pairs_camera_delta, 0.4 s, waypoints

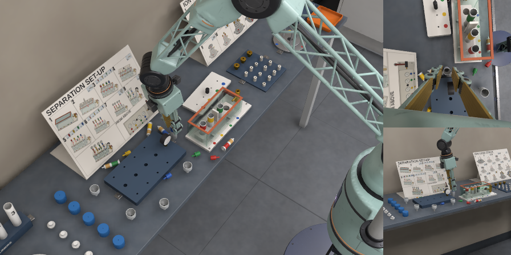R -70 -9 1812, 14 51 85, 66 59 -46, 33. Camera 1492, 1 -62 -78

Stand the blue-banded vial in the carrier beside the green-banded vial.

position x=+0 y=+1 z=+3 rotation rx=+0.0 ry=-0.1 rz=+0.1 grip=-13
